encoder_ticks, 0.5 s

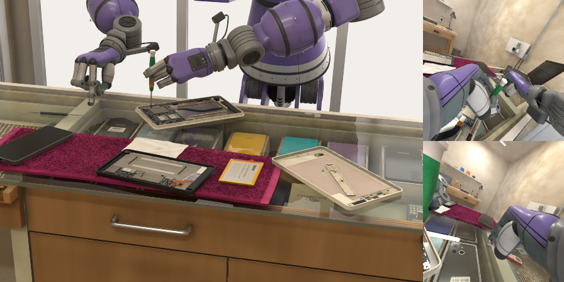R joints 125 64 -119 104 5 -48 112, 649 -342 35, 57 -2 -82, 78 -31 55, 0, tips 21 44 80, 18 46 124, 6 43 74, -10 40 66. L joints 120 8 -112 76 133 2 32, 576 -231 78, -20 -86 -48, -95 29 -12, 2, tips 18 -33 107, 19 -57 108, 6 -44 65, -10 -42 58. Torso joints 420. Camera 1964 187 538, -90 -18 -39, -20 98 2
3473,2781,696,3226,2104,1506,3320,0,21,44,80,18,46,124,6,43,74,-10,40,66,3414,2138,775,2909,3564,2076,2413,2,18,-33,107,19,-57,108,6,-44,65,-10,-42,58,420

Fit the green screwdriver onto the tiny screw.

3473,2781,696,3226,2104,1506,3319,0,21,44,81,17,47,125,6,43,75,-10,40,66,3418,2143,770,2919,3565,2081,2415,0,18,-37,105,19,-53,106,6,-44,65,-10,-42,58,420
